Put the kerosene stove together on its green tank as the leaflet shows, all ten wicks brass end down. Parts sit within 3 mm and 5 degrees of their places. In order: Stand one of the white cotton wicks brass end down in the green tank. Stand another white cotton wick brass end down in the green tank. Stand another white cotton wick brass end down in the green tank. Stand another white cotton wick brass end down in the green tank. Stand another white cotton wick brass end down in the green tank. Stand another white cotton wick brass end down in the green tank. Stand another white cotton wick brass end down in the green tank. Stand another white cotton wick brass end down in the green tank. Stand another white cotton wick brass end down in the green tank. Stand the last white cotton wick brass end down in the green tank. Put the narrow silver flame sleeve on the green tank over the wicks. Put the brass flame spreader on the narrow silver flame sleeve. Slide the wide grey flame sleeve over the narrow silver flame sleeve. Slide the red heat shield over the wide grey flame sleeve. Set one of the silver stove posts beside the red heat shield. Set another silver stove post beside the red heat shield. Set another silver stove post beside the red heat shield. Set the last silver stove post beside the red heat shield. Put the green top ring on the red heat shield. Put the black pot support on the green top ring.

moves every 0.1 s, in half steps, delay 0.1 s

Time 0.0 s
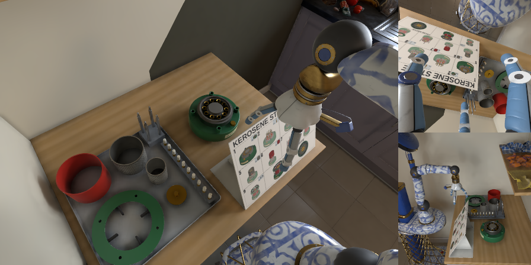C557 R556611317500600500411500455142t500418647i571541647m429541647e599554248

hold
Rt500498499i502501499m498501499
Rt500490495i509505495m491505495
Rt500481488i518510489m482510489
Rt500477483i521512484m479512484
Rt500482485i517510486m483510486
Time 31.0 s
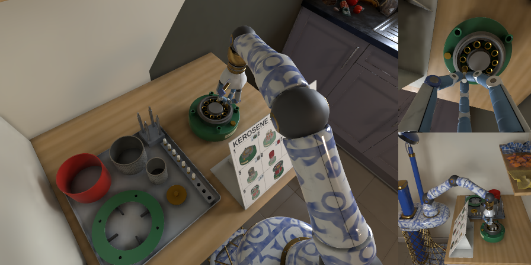C557 R538657387500600500452500588006t500488646i509505645m490505645e551578309

R502506503
hold
R500498500500502500500
hold
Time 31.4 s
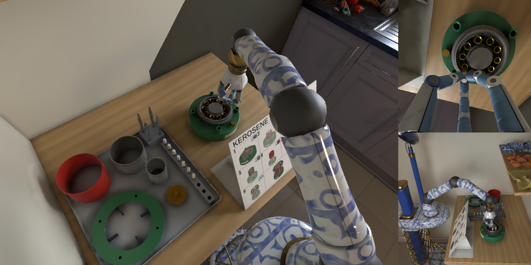C557 R538658387500600500452500588006t500488646i509505645m490505645e551579309

hold
R499500498
R498502497499500498500
R496502498498500497500
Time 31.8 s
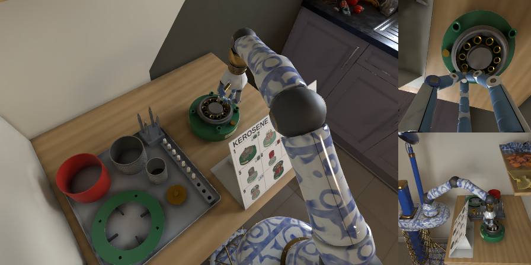C557 R538658387500600500453501588006t500488646i509505645m490505645e551579309

R497506500
R500510500
R502512499
R500512500
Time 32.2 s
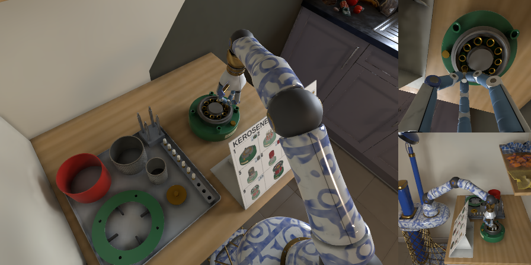C557 R537660387501600499453502588006t500488646i509505645m490505645e551580310

R500510500
R500510500
R500510500i490493494m512495494
R500512500
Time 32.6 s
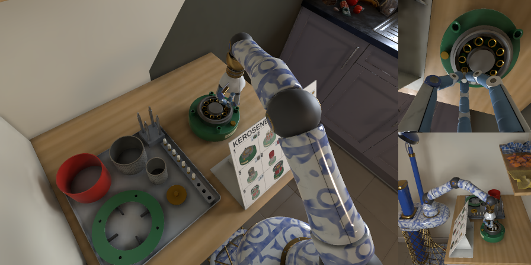C557 R537663387501600499453502588006t500488646i509505645m490505645e550581310

R500512500
R500510500
R502510499
R502510499
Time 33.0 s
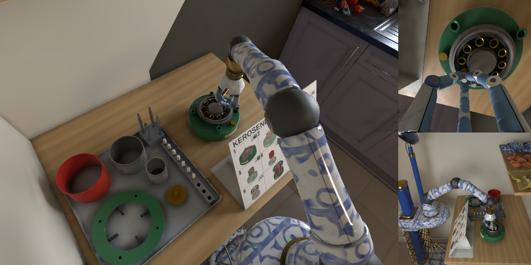C557 R537665387501600499453502588006t500488646i510505645m490505645e550581311

R500510500
R500508500
hold
hold
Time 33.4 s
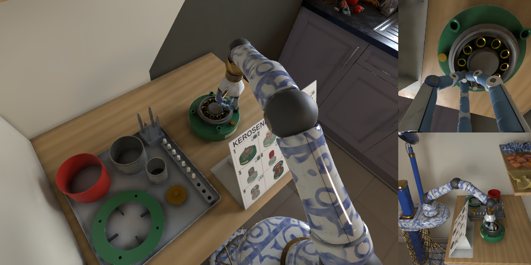C557 R538667387501600499453502588006t500488646i510505645m490505645e550582311

R500498500t500507497i491495495m509495495
Rt500503499i496498498m504498498
R500498500t500499500i501500500m500501500
R500494500m499501500
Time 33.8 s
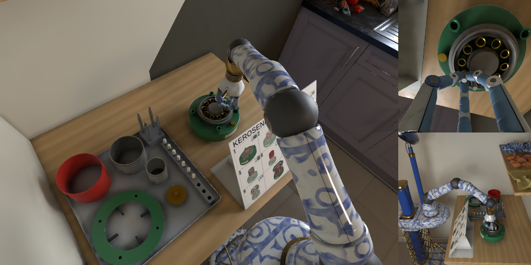C557 R537666387501600499453502588008t500487646i510506646m490506646e550582311

R500478500t500498500i501501500m499501500
R499462498t500498500i502501500m498501500
R491450495500498500500t500498500m498501500
R475444491500496500500
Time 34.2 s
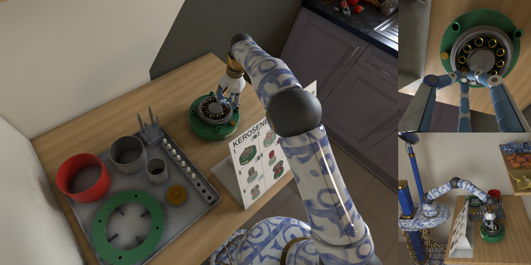C557 R537659387501600499452501588013t500485646i512507646m488507646e551579309

R447454481498494501500t500498500i502502500m498501500
R420468469498492501500i502502500m498501500
R405486463498490501500t500498500
R401502458498490501500i502501501m498501501
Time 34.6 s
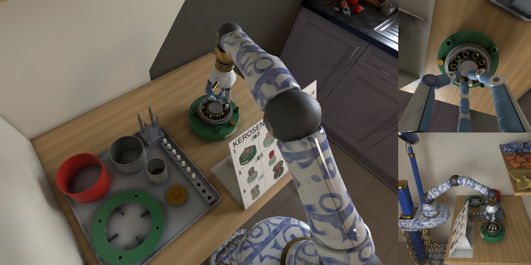C557 R521652380501600498447502585017t500483646i514508646m486508646e546578305

R403514454498488501500e455508475
R407518446500488503500
R420518434500488503500
R436520418500488503500
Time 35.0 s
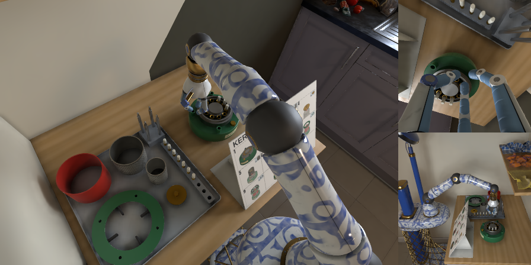C557 R502656368500600498440501580020t500482646i516509647m485509647e537577298

R460520407500486503500
R482520400498486501500
R504518395497488502500
R519516396497488502500
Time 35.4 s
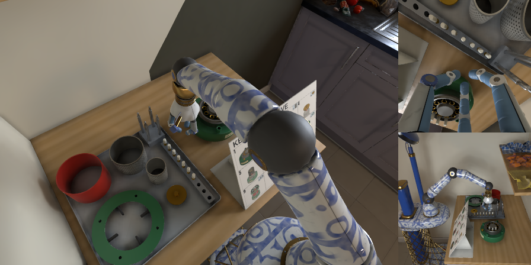C557 R497660347498600497432500574020t500482646i516509647m485509647e537566285

R529518395498490501500
R532522398498490501500
R530530405498492501500
R527538418497494500500
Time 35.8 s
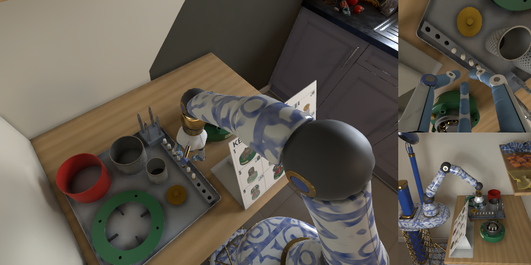C557 R503666325496600497427499568020t500482646i516509647m485509647e544556273

R518540448499496498500
R508538478e486508498
R502524496e486510501
R500508500
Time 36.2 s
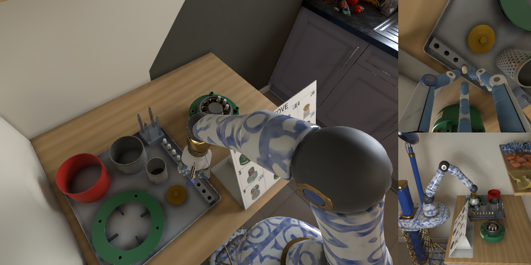C557 R506673318497600497426500567020t500482646i516509647m485509647e543556272

hold
hold
hold
R500516500498498501500
R500532500t500502501i497498500m503499500
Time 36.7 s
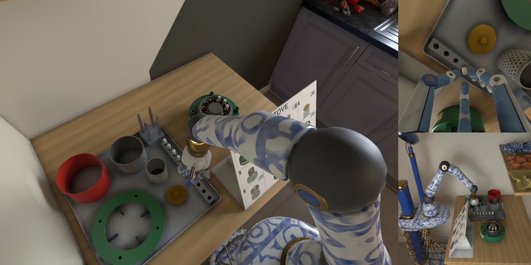C557 R506674318497600496426500567020t500482646i516509647m485509647e542557273

R498536501t500504501i495497500m505497500
R500530500
R500518500t500503500i498499500m502499500
R500506500t500505498i494497497m505497497
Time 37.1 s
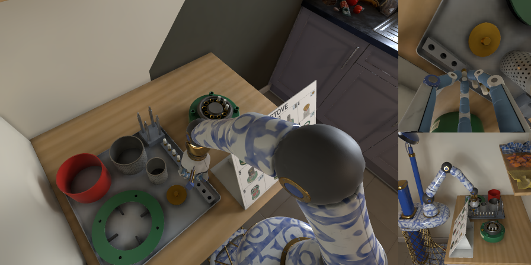C557 R506681318496600496425500567011t500486647i512507647m489507647e540560275

Rt500508496i490494494m510494494
Rt500511494i486492491m514492491
Rm513493493
Ri488493493
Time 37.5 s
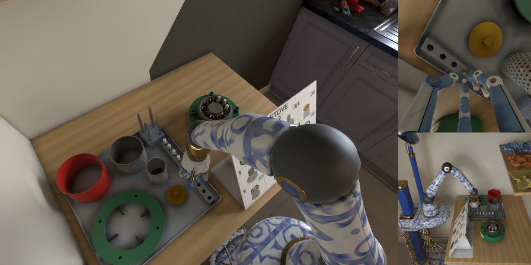C557 R506681318496600496425500567006t500488646i509506645m490505645e540560275

R500496500
R500480500
R500462500
R500448503500502500500
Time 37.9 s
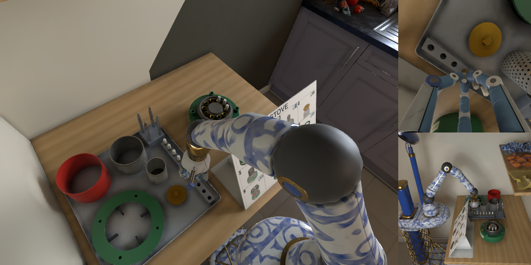C557 R506678319496600496425500566006t500488646i509506646m491505646e541558274

R496440508500504500500
R489430524499508498500
R478424543499512498500
R467436564500514500500
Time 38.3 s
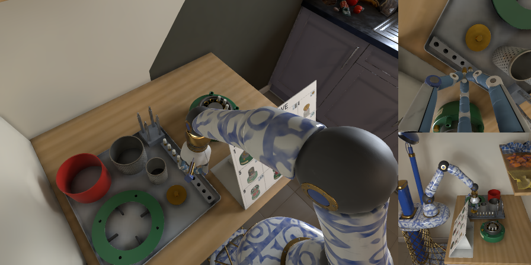C557 R504664322496600496428500570006t500488646i509506646m491505646e545555271

R459452581500516500500
R452470591500518500500
R452484597500520500500
R460492601500520500500
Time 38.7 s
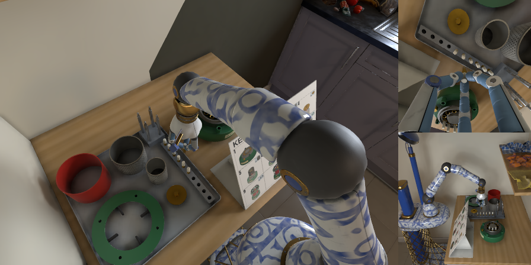C557 R494654339496600496438501578006t500488646i509506646m491505646e538564281

R468496604501522502500
R485496606501522502500
R505496606501522502500
R530496603501522502500
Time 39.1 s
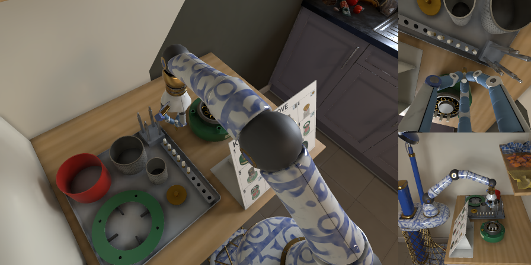C557 R489653361496600496451501587006t500488646i509506646m491505646e534580298

R551496594501522502500
R568494584501520502500
R579496575501518502500
R584498568501518502500
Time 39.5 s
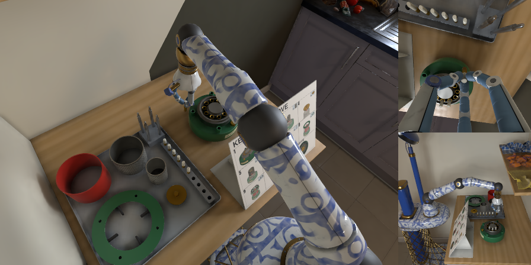C557 R501651381496600497465501594006t500488646i509506646m491505646e541591312

R586502564501518502500
R583508560503514500500
R573518554503512500500
R548528536500508500500
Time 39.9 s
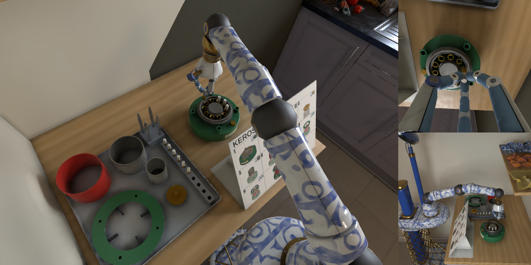C557 R518653395495600499476500597006t500488646i509506646m491505646e552600321

R524532517
R505520506
R501508502
hold
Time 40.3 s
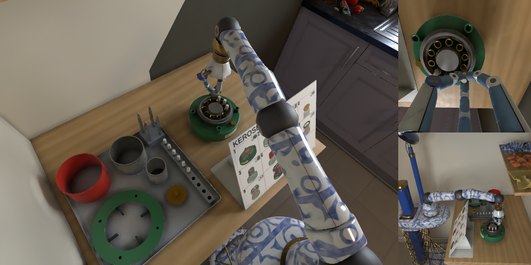C557 R523658398495600499478500598006t500488646i509506646m491505646e554605323

hold
hold
R499500498499500498500
R499506496496500495500i489492493
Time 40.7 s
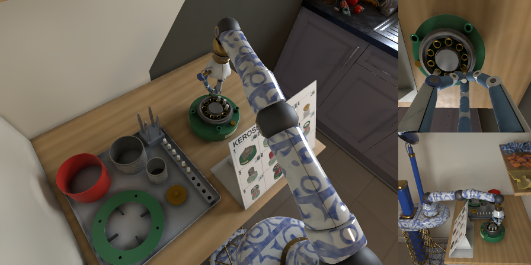C557 R523658398495600498478500598006t500488646i509506646m491505646e554606324

R502510496
R502510499
R499510498499500498500
R498512501e498506497
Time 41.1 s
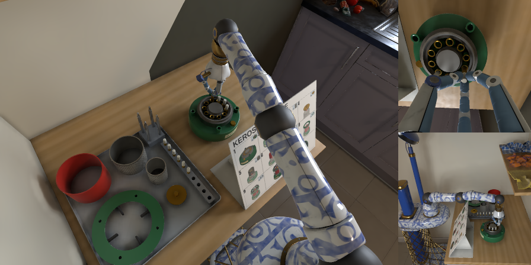C557 R523660398497600497479502598006t500488646i510505646m491505646e555610325

R500512503e496496495
R500510500e496494495
R500510500e498496494
R500510500e498494494
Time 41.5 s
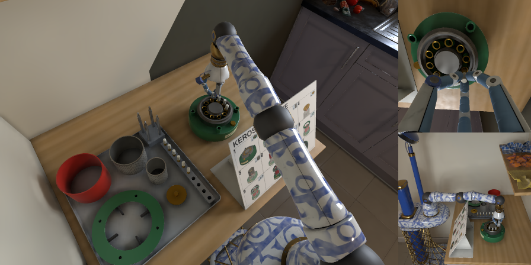C557 R523663398497600497479503598006t500488646i510505646m491505646e554609325

R500510500e495492494
R500510500e495494494
R500510500e496496495
R500512500
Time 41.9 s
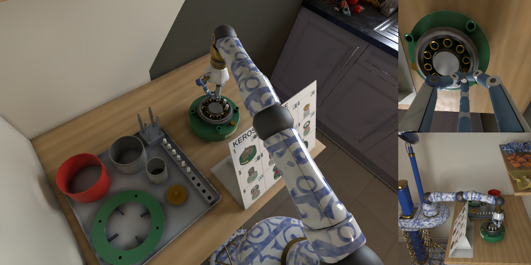C557 R523665398497600497479503598006t500488646i510505646m491505646e553608324

R500510500
R500510500
hold
hold
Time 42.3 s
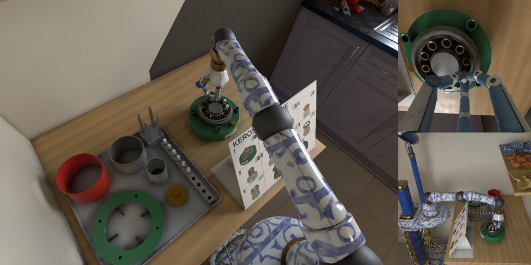C557 R523667398497600497479503598006t500488646i510505646m491505646e552608324

hold
R500498500t500506498i493496497m508496496
Rt500501499i499499499m501499499
R500498500t500499500i501500500m499500500
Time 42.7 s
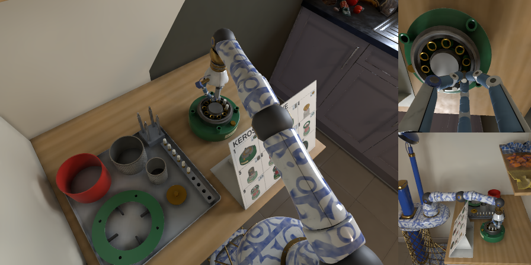C557 R523667398498600497479503598007t500488646i510505646m491505646e552608324

R500494500t500499500i501501500m499501500
R500480500503500500500t500498500i501501500m499501500
R500462500t500498500i502501500m498501500
R498446494503498500500t500497499
